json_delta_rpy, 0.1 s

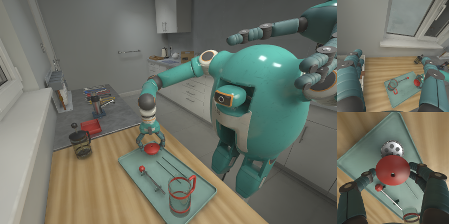R 433 -166 65, 0 0 -100, -94 35 0, 69, tips 0 -45 146, 12 41 147, -12 42 147. L 399 247 517, 89 -33 -32, -27 -94 21, 126, tips 0 75 145, 12 -74 147, -12 -74 147. Base. Camera 645 387 546, -44 -78 -45, -86 50 -4

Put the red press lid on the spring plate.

{"right": {"position": {"x": -3.0, "y": -9.1, "z": -4.3}, "grip": 0.43}}
